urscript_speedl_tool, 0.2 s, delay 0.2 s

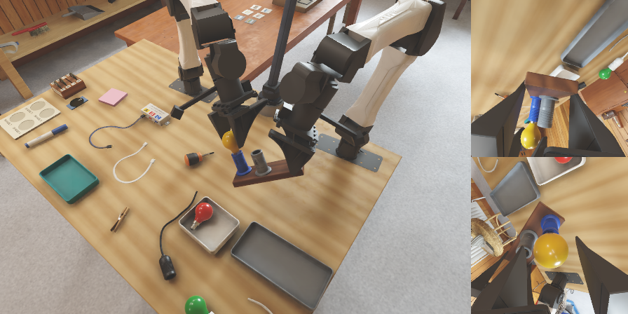R -26 509 476, 32 86 -39, -53 50 69, 72. L 122 534 425, -43 88 -21, -21 -33 -92, 63. Camera 696, -2 77 64, 100 3 0

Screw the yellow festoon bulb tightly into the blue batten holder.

speedl(in_tool([-0.001, 0.004, -0.002, 0.00, -0.01, 1.58]), a=5) # right
rq_move(117) # right
speedl(in_tool([-0.002, -0.002, 0.001, 0.00, -0.01, 0.01]), a=5) # left
rq_move(73) # left
